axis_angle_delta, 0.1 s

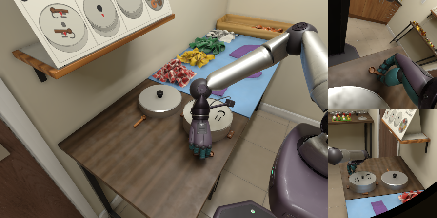R 363 26 860, -1 0 -100, -54 84 0, 6, tips 15 36 124, 24 56 126, 6 57 125, -10 40 60, -21 39 54. Base. Camera 226 444 1465, 44 -60 -67, -82 -57 -3

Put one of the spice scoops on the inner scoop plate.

position: 0.3 -0.3 3.7; rotation: -0.16 -0.08 -0.98 2.5; gripper: 0.0; thumb: 0.1 1.1 -0.4; index: -0.1 -0.7 -0.2; middle: -0.1 -0.4 -0.2; ring: 0.0 0.1 -0.3; little: 0.0 0.1 -0.2
